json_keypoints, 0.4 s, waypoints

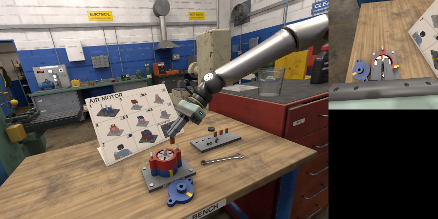R 552 -358 148, 75 18 -64, 24 -97 0, 4. Base. Camera 623 102 377, -11 -95 -29, -98 15 -11
{"arm": {"points": [462.8, -379.7, 224.6, 549.5, -346.5, 147.6, 555.1, -369.6, 147.7]}, "base": [0.0, 0.0, 0.000]}

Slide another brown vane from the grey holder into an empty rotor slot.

{"arm": {"points": [474.3, -371.5, 202.7, 561.6, -340.1, 125.9, 566.3, -359.6, 126.0]}, "base": [-0.1, 0.0, 0.000]}
